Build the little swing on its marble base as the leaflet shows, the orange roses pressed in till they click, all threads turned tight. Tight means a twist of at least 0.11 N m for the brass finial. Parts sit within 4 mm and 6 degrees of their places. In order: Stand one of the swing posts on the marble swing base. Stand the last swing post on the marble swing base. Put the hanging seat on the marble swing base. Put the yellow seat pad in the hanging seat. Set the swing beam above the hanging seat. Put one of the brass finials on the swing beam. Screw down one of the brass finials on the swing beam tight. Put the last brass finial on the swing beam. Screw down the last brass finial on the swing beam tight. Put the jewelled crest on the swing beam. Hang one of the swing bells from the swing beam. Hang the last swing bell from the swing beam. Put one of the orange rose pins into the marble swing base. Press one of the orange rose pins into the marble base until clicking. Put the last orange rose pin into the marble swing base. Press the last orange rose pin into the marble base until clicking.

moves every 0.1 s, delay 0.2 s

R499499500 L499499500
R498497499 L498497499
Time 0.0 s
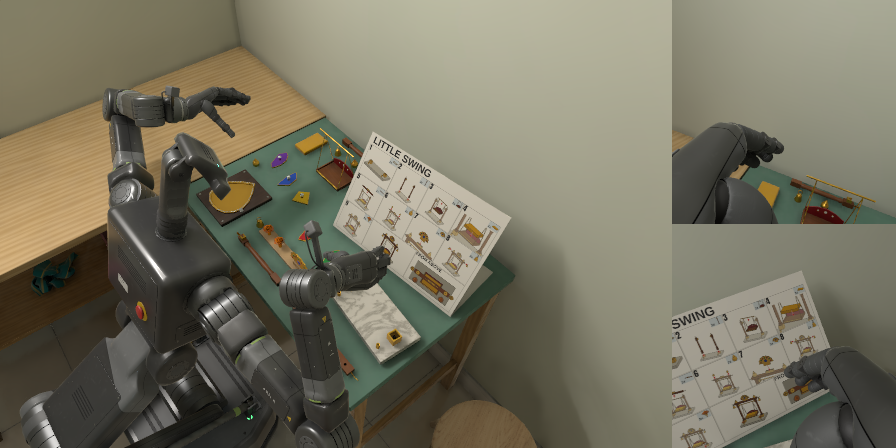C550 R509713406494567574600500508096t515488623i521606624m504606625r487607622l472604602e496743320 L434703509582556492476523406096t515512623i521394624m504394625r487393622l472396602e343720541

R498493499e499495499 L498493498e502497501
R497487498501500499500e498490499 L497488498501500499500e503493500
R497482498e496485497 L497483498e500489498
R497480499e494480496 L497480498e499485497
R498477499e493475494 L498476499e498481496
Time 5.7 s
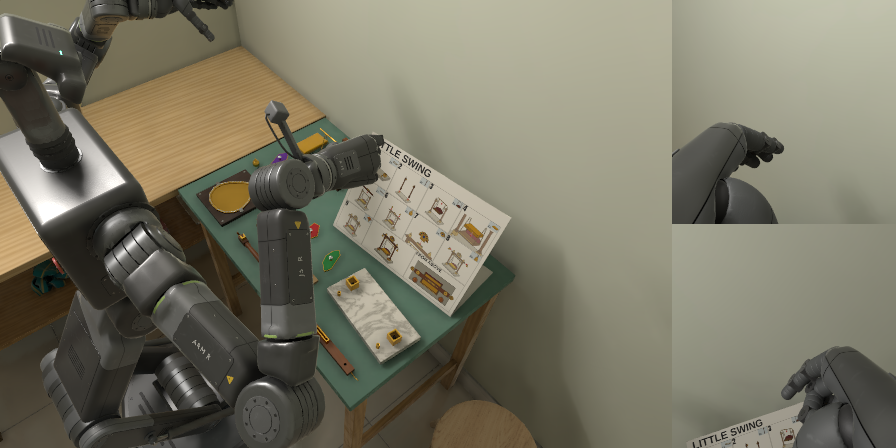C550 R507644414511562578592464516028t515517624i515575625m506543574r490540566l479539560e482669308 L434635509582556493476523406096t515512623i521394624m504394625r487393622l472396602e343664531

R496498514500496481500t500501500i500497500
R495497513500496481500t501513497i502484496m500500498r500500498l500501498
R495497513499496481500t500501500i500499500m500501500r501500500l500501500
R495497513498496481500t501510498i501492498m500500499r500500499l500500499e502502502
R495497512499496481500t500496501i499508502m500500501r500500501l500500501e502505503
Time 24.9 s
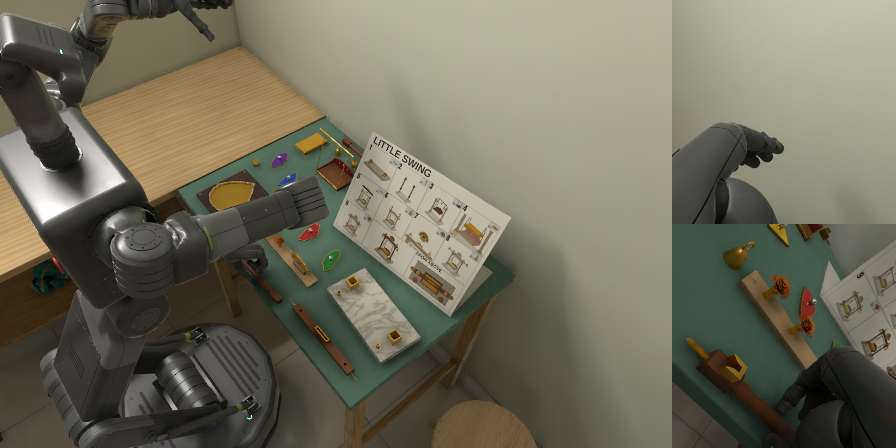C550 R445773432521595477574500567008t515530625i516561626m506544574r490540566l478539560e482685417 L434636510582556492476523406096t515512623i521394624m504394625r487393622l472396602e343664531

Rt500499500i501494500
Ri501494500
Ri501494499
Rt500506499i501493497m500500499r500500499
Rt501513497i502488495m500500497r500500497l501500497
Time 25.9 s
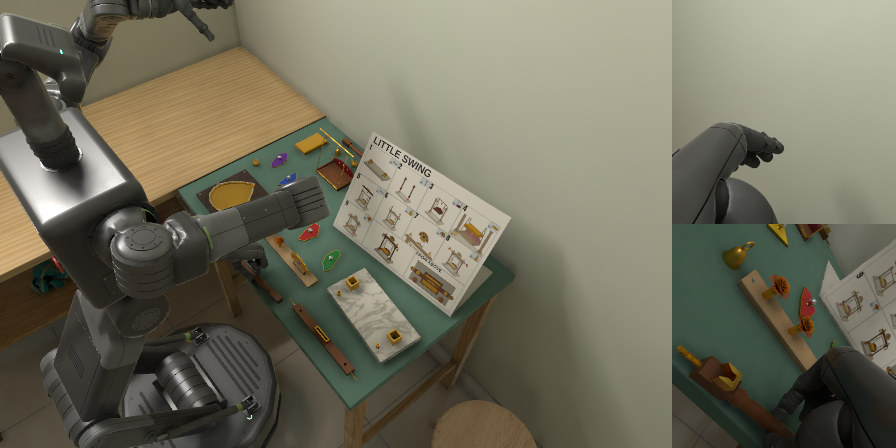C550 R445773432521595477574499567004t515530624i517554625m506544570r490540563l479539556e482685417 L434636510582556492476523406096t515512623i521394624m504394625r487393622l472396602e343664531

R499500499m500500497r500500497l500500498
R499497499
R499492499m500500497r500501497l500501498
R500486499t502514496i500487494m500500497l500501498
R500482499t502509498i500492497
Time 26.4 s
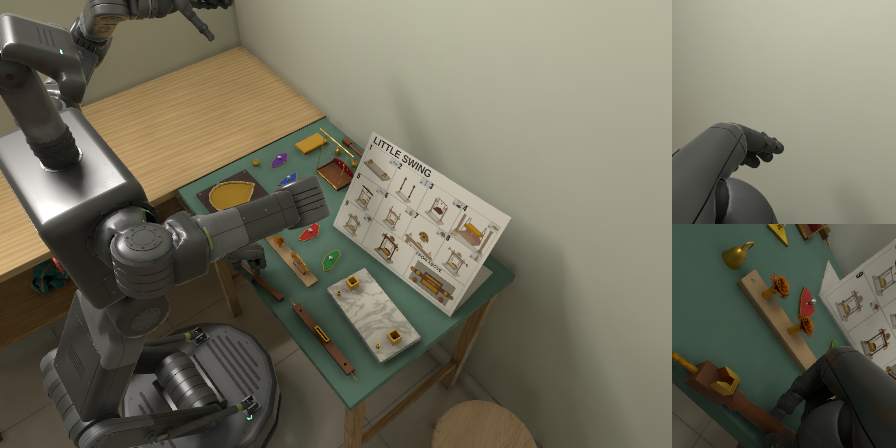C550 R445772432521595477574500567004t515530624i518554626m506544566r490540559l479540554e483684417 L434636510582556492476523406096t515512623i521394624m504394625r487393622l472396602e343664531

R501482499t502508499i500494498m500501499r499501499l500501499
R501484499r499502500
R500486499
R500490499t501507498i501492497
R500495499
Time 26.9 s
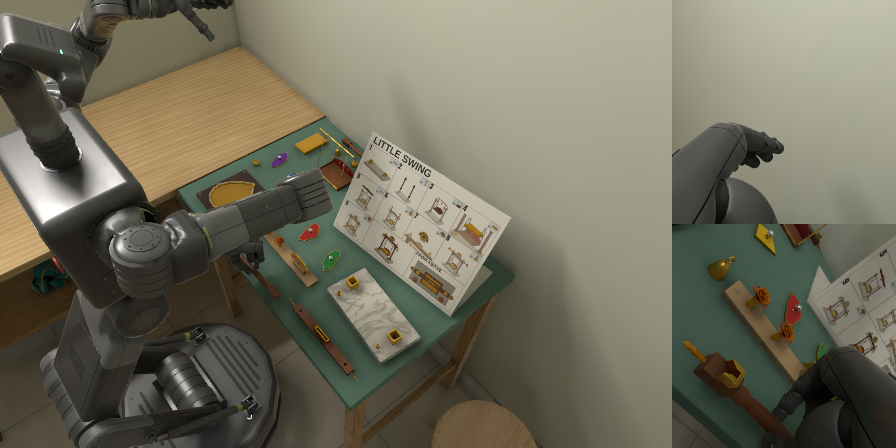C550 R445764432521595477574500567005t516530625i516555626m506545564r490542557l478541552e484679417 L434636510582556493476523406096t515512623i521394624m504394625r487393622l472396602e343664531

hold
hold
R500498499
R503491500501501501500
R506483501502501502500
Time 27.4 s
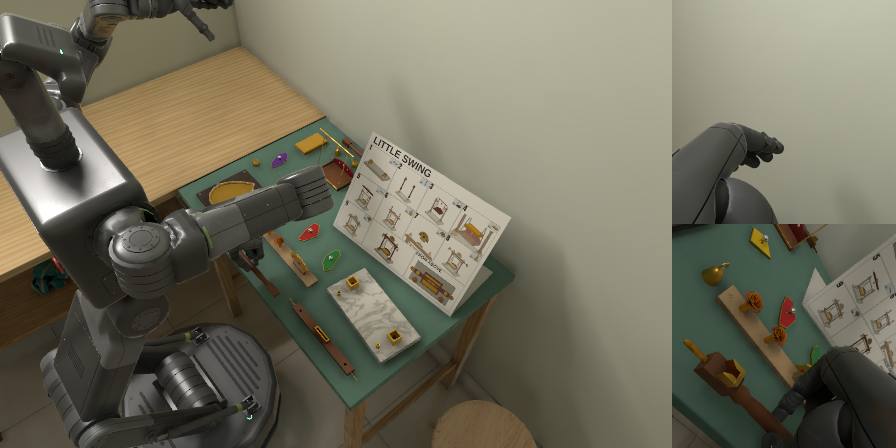C550 R445762432521595477574500567006t516529625i516554626m506545564r490542557l478541552e485678417 L434636510582556492476523406096t515512623i521394624m504394625r487393622l472396602e343664531

R509474503503500502500
R512468503504500503500
R517461505505500504500
R522458507506500505500
R530458510509500507500t500510497i501492497
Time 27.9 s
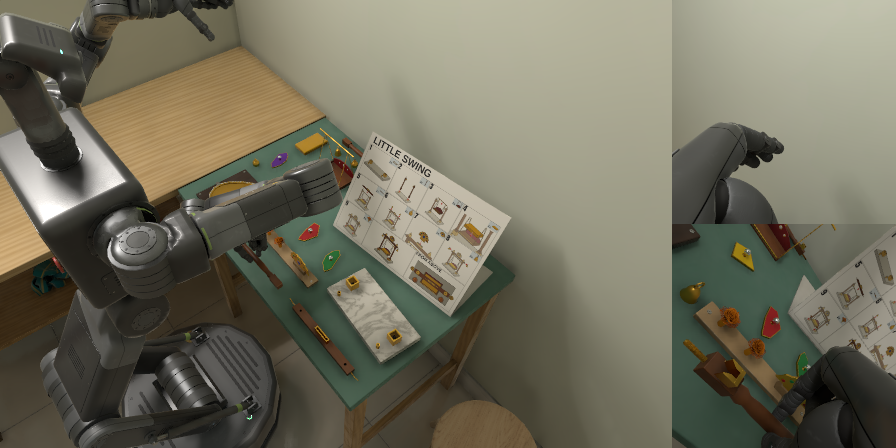C550 R451748435516597483575500566006t516529624i516554626m506545564r490542557l478541552e492664409 L434636510582556492476523406096t515512623i521394624m504394625r487393622l472396602e343664531

R536463512512500510500t500512497i501490497r500501499
R541469512514501511500t501513496i502489496
R542475511515501511500t501514496i502486495m500500499
R541481511515500511500t501509498i502491497r500500499l500501499
R540486510515500512500t501508498i501492497
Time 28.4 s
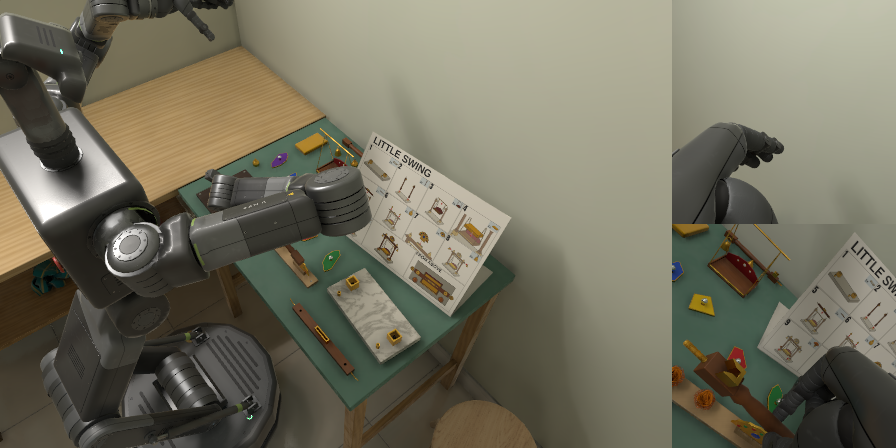C550 R467731441500600501576499565005t515530624i516555626m506545564r490543557l478541551e503648374 L434636510582556492476523406096t515512623i521394624m504394625r487393622l472396602e343664531

R537490507515501512500t501509498i502490497
R535492504515501512500t501512497i502489496
R531496501515500512500t501513496i502487495
R528498499516500512500t501515495i502486494e492521460
R526500496515501511500t502516495i503485494e492523466
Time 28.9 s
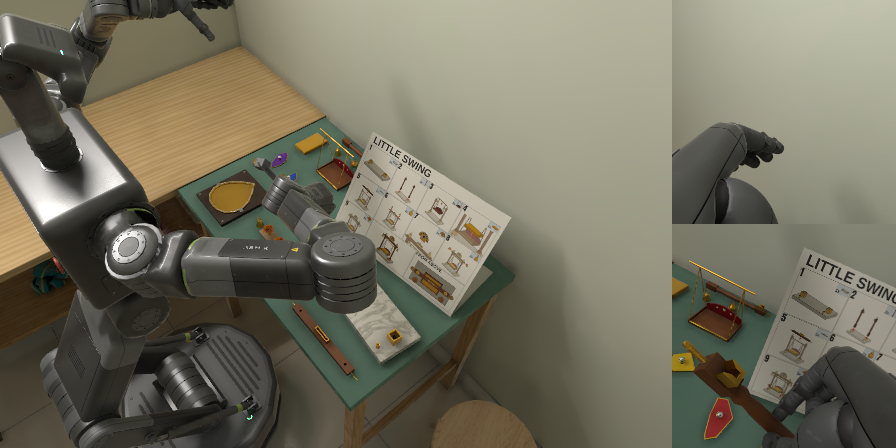C550 R488725447476592530576499565005t515530624i517554626m507545563r490543556l478542551e502653346 L434636509582556492476523406096t515512623i521394624m504394625r487393622l472396602e343664531

R524502493515501511500t502515496i503486495e491516472
R520504491515501512500t502513496i502488495
R517505489515501512500t501507498i499492497
R515506486515500512500i499492497l501499501
R513507484515500511500i500493498m500500501r500500501
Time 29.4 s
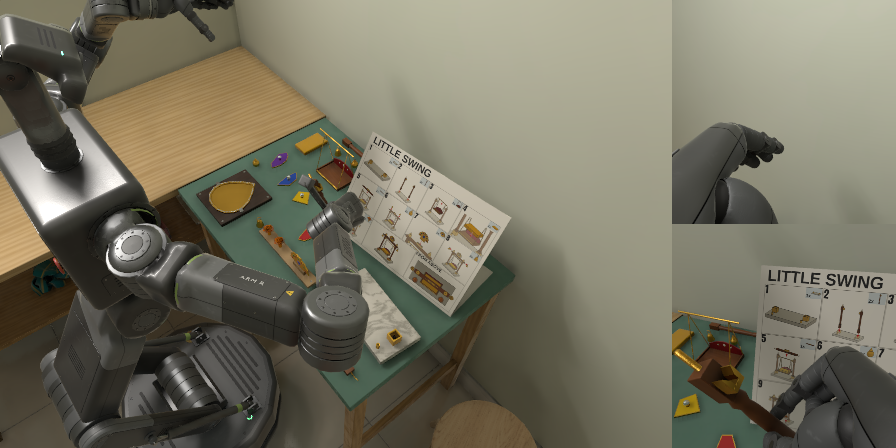C550 R498726445460576551578498563004t515531624i518555626m506545563r490543556l478542551e497662331 L434636509582556493476523406096t515512623i521394624m504394625r487393622l472396602e343664531

R511507482515501511500t502508498
R508509481515501512500e493513488
R507510480514500511500e495514493
R507512480512500510500
R509512478511500508500
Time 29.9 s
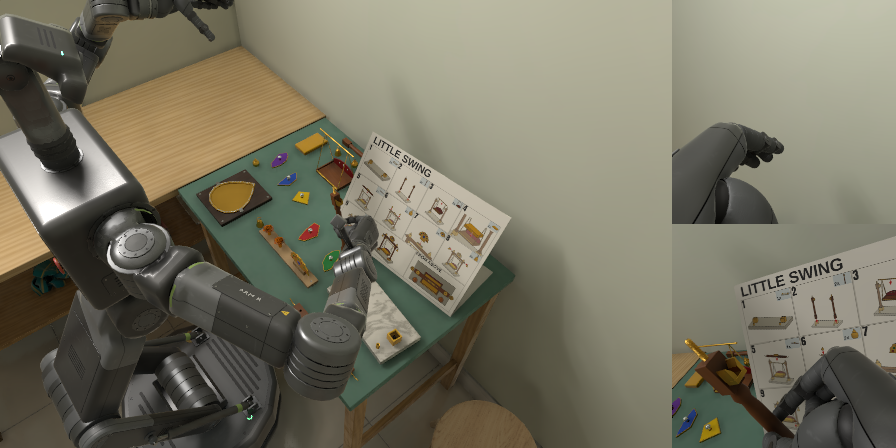C550 R505730436446547570579498562005t516530624i516555626m507545564r490543557l478541551e494667325 L434636509582556493476523406096t515512623i521394624m504394625r487393622l472396602e343664531

R510512476508500506500
R511508476505500504500
R510504479503500502500
R508501485501500501500
R506500489
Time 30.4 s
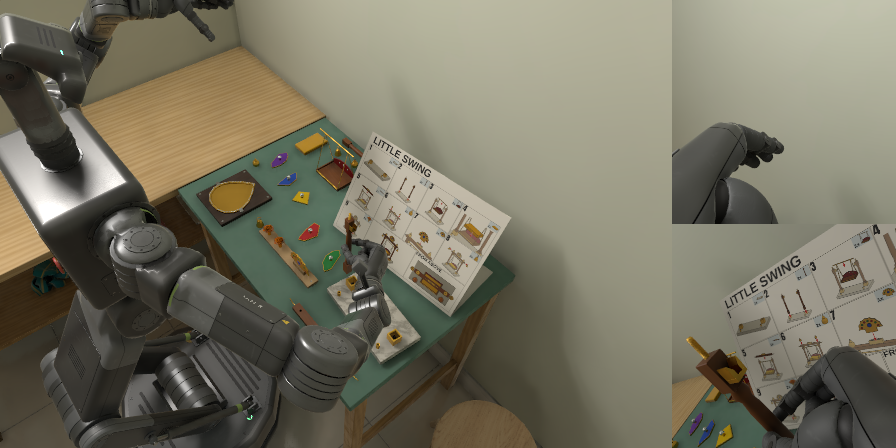C550 R510734425442532575579498561005t516530624i516555626m507545564r490543557l478541551e493670323 L434636509582556493476523406096t515512623i521394624m504394625r487393622l472396602e343664531

R503499494
hold
hold
hold
Rt500507498m500500501l500500501
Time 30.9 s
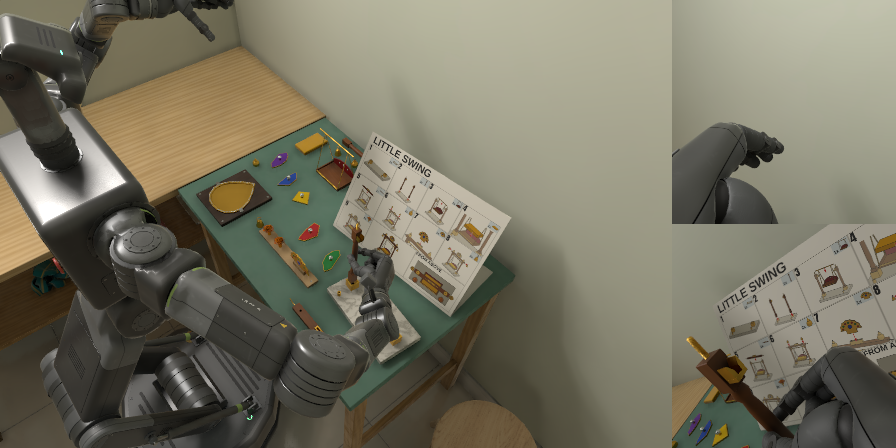C550 R512735421442531575579498561005t516530624i516555626m507545564r490543557l478541551e492670322 L434636509582556493476523406096t515512623i521394624m504394625r487393622l472396602e343664531

R499498502
hold
R499499502
hold
hold
hold
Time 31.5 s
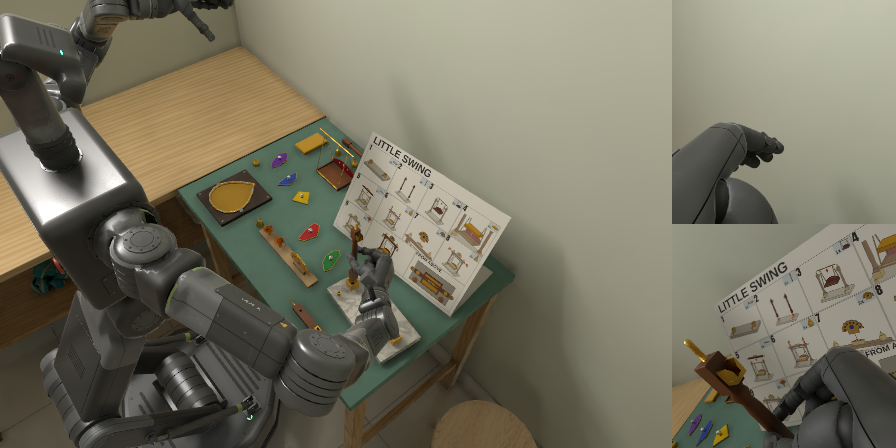C550 R512735421442531575579498561005t515530624i516555626m507545565r490543557l478541552e492670322 L434636509582556493476523406096t515512623i521394624m504394625r487393622l472396602e343664531

R499499500500501500500
R499501499500502500500
R499503499500503500500
R499503499500504500500
R498503499500504500500
R499503499
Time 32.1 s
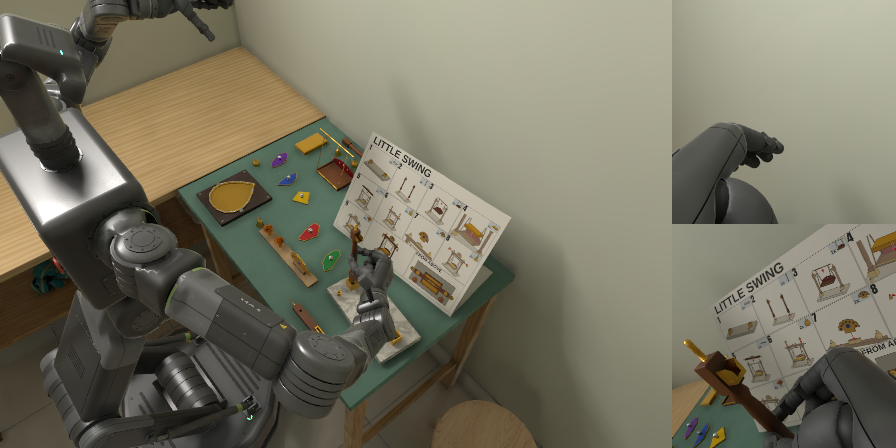C550 R512736421446531578582498557005t515530624i516555626m507545565r490543557l478541552e492671321 L434636509582556493476523406096t515512623i521394624m504394625r487393622l472396602e343664531

R499502500
R500502501
R499502501
R499502500
R499502500
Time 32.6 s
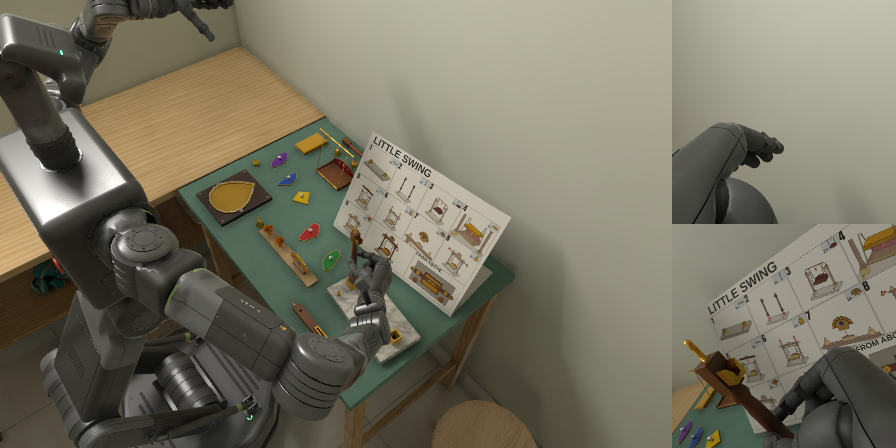C550 R512738421447531579582498557005t515530624i516555626m507545565r490543557l478541552e492672321 L434636509582556493476523406096t515512623i521394624m504394625r487393622l472396602e343664531

R500504500
R500505500
R500505500
R499504501
R499505501
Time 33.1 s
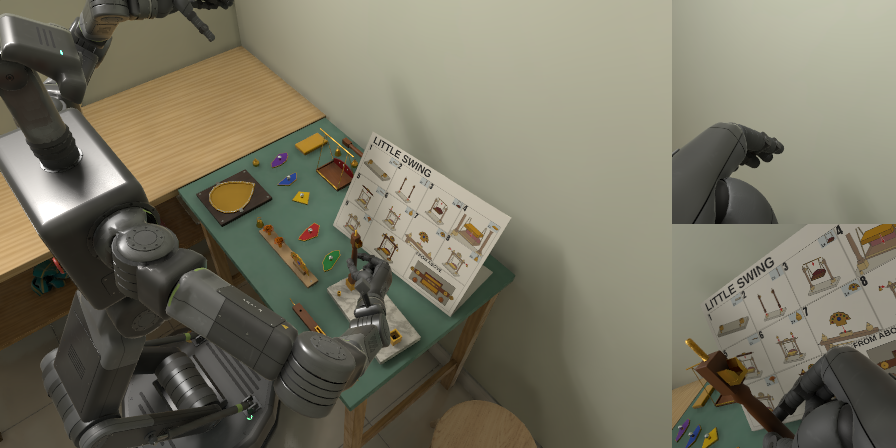C550 R512740421447531579582498557005t515530624i516555626m507545565r490543557l478541552e492673323 L434636509582556493476523406096t515512623i521394624m504394625r487393622l472396602e343664531

R499505500
R499505500
R500505500
R500504500
hold
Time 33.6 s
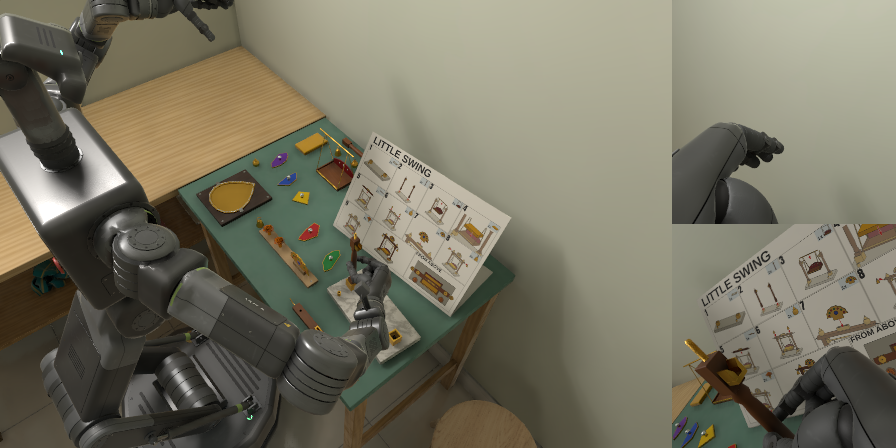C550 R512744421447531579582498557005t515530624i516555626m507545565r490543557l478541552e493674324 L434636509582556493476523406096t515512623i521394624m504394625r487393622l472396602e343664531

hold
Rt500506499i501494498
R499499500t500502499i500498499
Rt500499500i500501500
Rt500499500i500501500
Rt500498500i500502500
Rt500498500i500502500
Rt500495500i499506500m500500501r500500501l500500501
Rt500494500i499511499m500501503r500500502
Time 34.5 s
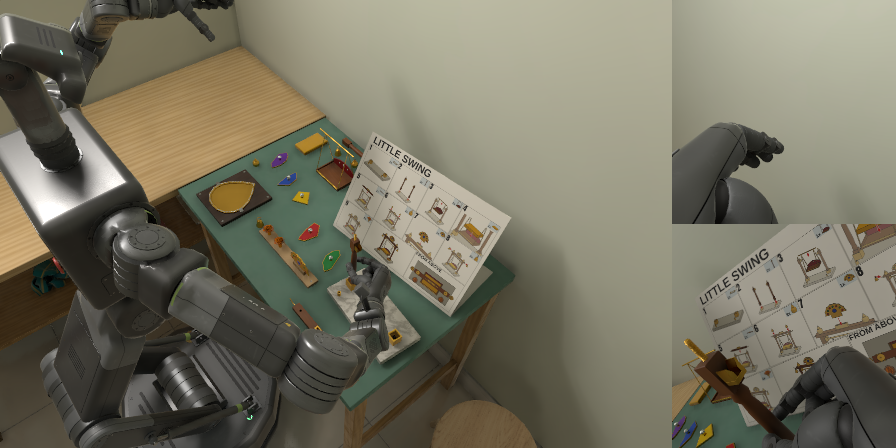C550 R512744421447531579582498557008t515528624i516557626m507545565r490543557l478541552e493674324 L434636509582556493476523406096t515512623i521394624m504394625r487393622l472396602e343664531

Rt500496500m500499506r500497504l501497503
Rt500499500m500499504r500499503l501498504
Rt500503500i500502500l500499503
Rm500500502r500500502l500500502
R500498501r500500502l500500502
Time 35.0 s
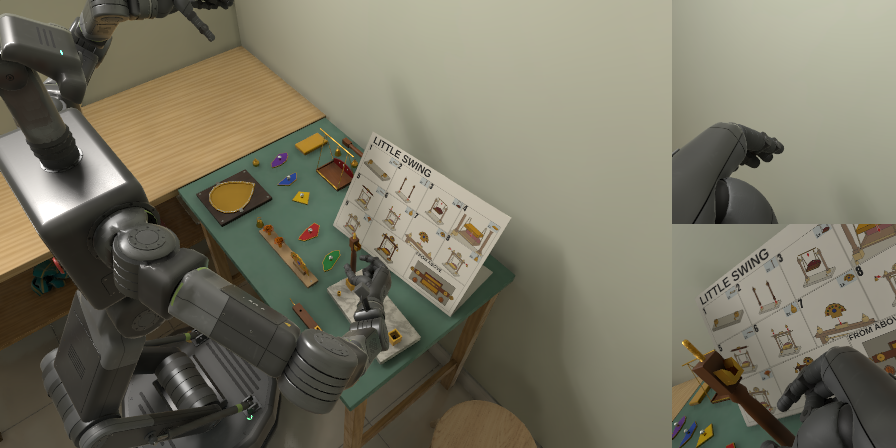C550 R512744421447531579582498557018t515523624i515568625m507544570r490541561l478539556e493674324 L434636509582556493476523406096t515512623i521394624m504394625r487393622l472396602e343664531

Rm500500502
Rm500500502r500500502l501500502
R499499500r500500502
Rm500500502
Rr500499501l500500501
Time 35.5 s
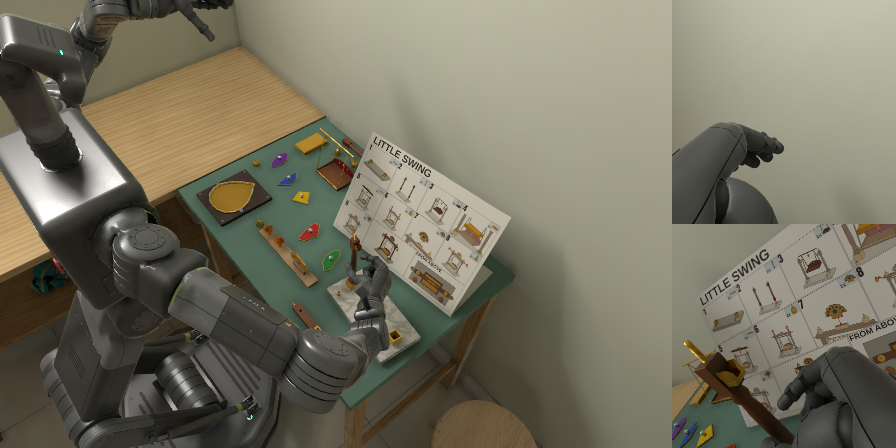C550 R512744421447531579582498557016t515526624i515568625m507544573r490541564l479539559e493674324 L434636509582556493476523406096t515512623i521394624m504394625r487393622l472396602e343664531

Rr500499501
hold
R499499499
hold
hold
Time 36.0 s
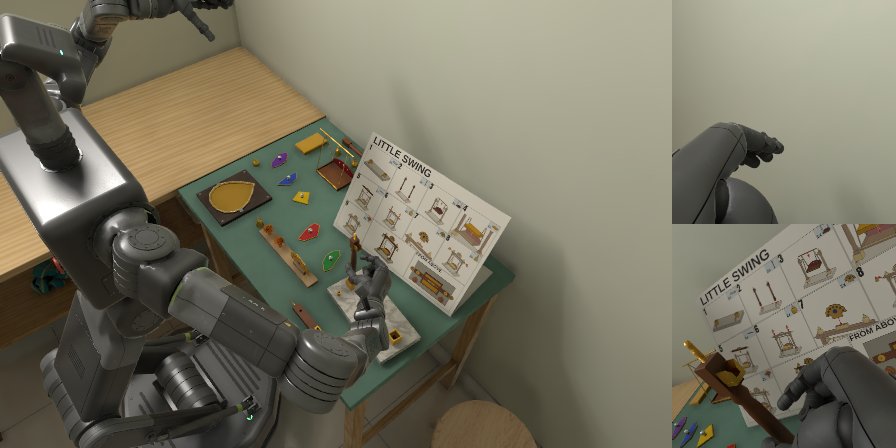C550 R512744421447531579582498557016t515526624i515568625m507544574r490540566l478539560e493674324 L434636509582556493476523406096t515512623i521394624m504394625r487393622l472396602e343664531

hold
hold
hold
hold
hold
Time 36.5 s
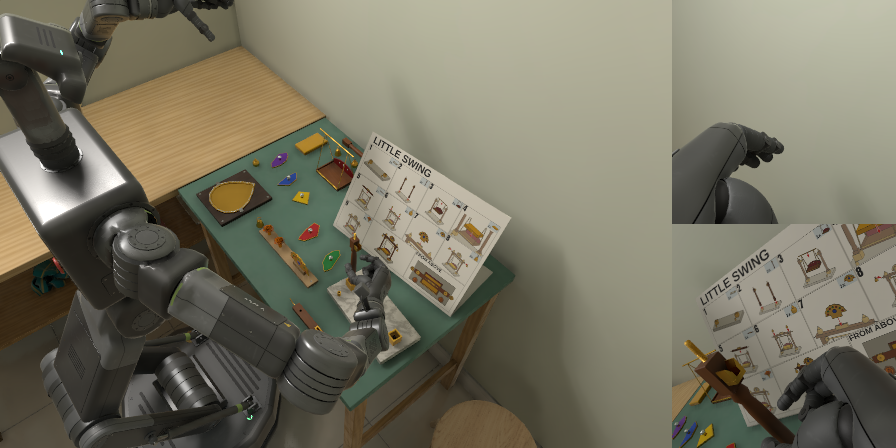C550 R512744421447531579582498557016t515526624i515568625m507544574r490540566l478539560e493674324 L434636509582556493476523406096t515512623i521394624m504394625r487393622l472396602e343664531

R503497495
R507495490
R510494485
R510493483
R510493484
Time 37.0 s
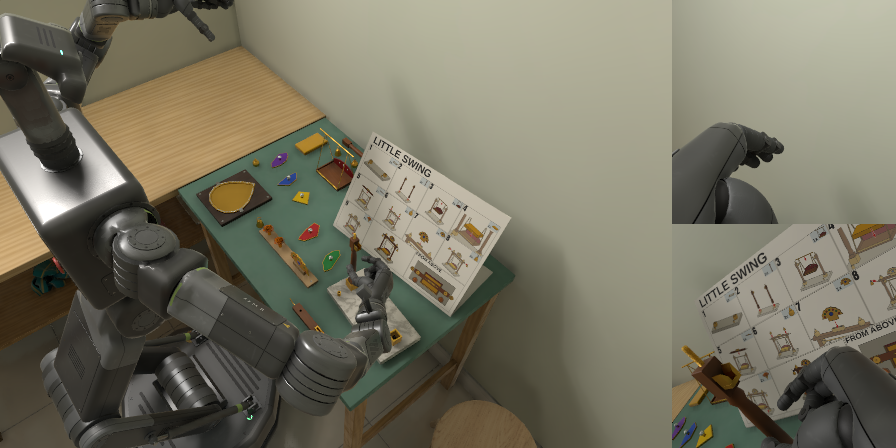C550 R514743418447531579583498556016t515526624i515568625m507544574r490540566l478539560e492673322 L434636509582556493476523406096t515512623i521394624m504394625r487393622l472396602e343664531

R509493487
R507495490
R504496492
R502498496
hold
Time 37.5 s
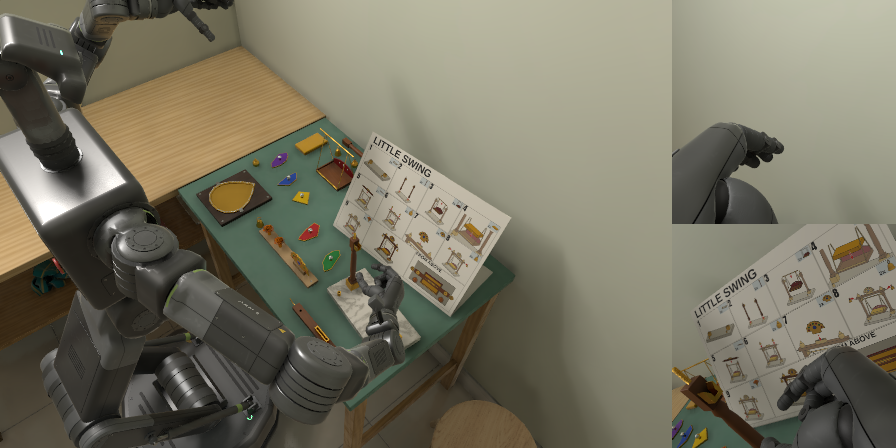C550 R519740411447531579582498557016t515526624i515568625m507544574r490540566l478539560e490671319 L434636509582556493476523406096t515512623i521394624m504394625r487393622l472396602e343664531

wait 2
R499499500
B500500499
B501499493
B504497481
B507494466
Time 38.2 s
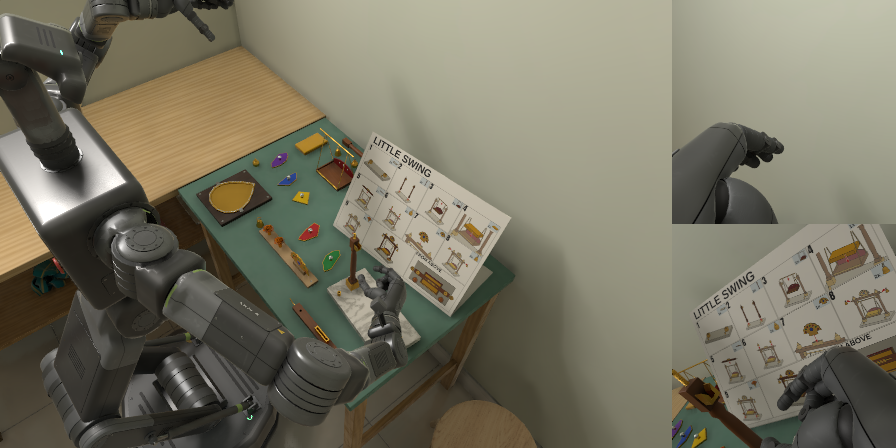C550 R519740409447531579583498556016t515526624i515568625m507544574r490540566l478539560e490671318 L435636509582556492475523406096t515512623i521394624m504394625r487393622l472396602e344664531

B509492453
B511491443
B513489436
B514488430
B514488427
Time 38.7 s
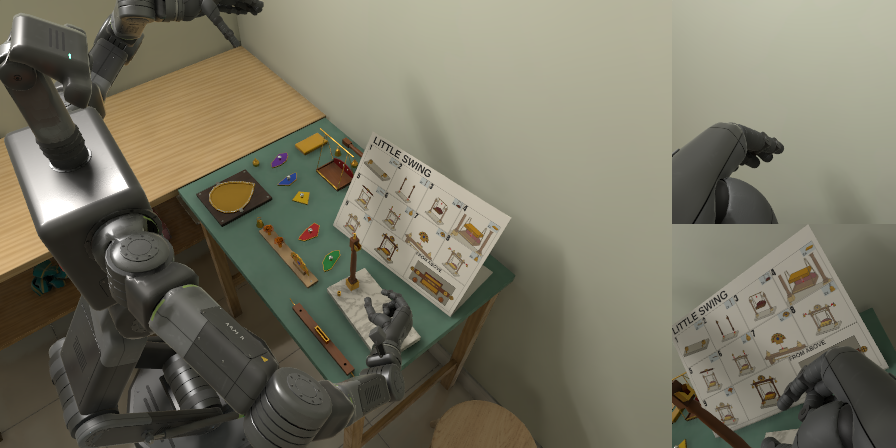C550 R524740387461531586591498542016t515526624i515568625m507544574r490540566l478539560e479671300 L457635499580556479460523411096t515512623i521394624m504394625r487393622l472396602e375664536

B514488428
B513488431
B512489435
B511490442
B509492454
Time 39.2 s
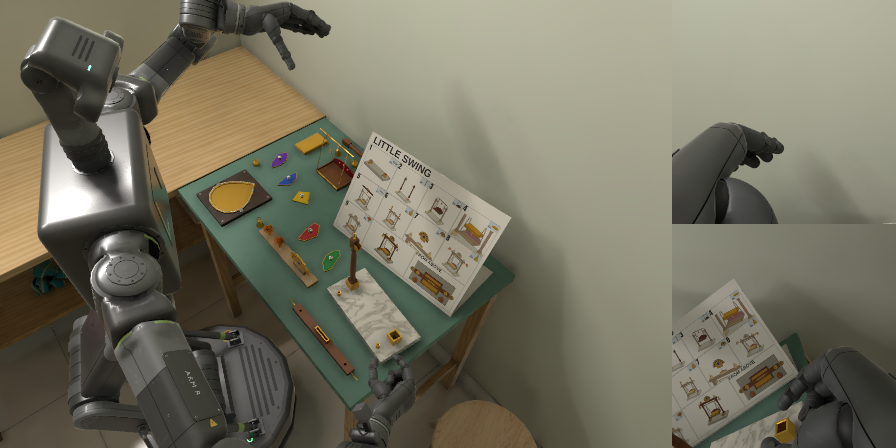C550 R524740346487531594599498514016t515526624i515568625m507544574r490540566l478539560e457671278 L493636473570556457436523427096t515512623i521394624m504394625r487393622l472396602e420664533

B507495467
B504497480
hold
hold
hold
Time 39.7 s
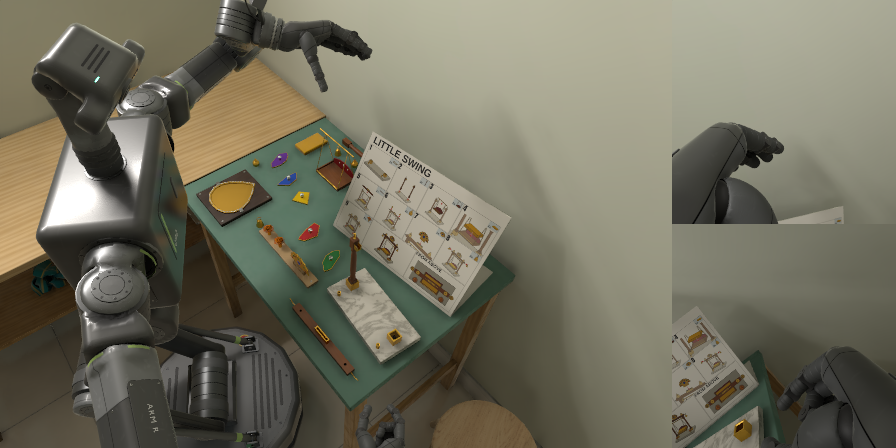C550 R521740330498531595600499503016t515526624i515568625m507544574r490540566l478539560e447671270 L504636460565556449428523434096t515512623i521394624m504394625r487393622l472396602e438664528

hold
hold
hold
Lm500503500
Li498500500m500520498r500513502l500503502
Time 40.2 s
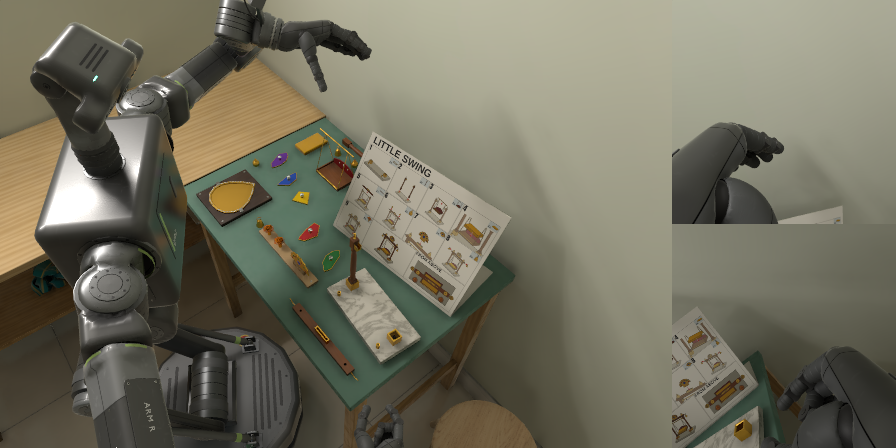C550 R520740331498531595600498503016t515526624i515568625m507544574r490540566l478539560e447671270 L503636460565556449429523434096t515512623i521394624m504394625r487393622l472396602e438664528

Li496500500m500547483r501546492l502524507
Li495500500m502556459r502561468l506556494
Lm502540454r502551450l507561465
Li498500500m502516466r501521456l504539454
Lr501505475l502511464
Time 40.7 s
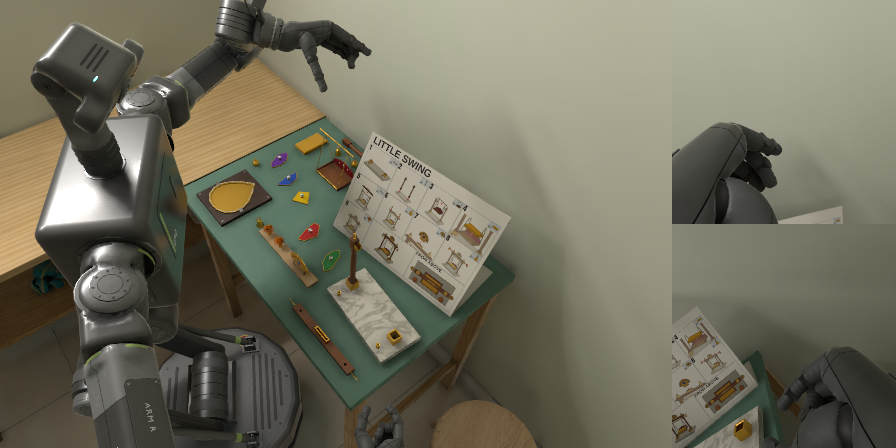C550 R520740331498531595600498503016t515526624i515568625m507544574r490540566l478539560e447671270 L503636460565556449429523434073t515512623i516395624m506453589r489455593l477451597e438664528

Ll500500488
Lt500499500i500501500r501500496l501499494
L496502505500500501500t500494501i500507501
L491506511501499503500t500488501i500511501r500500498
L485508519502499506500t500485501i500514501
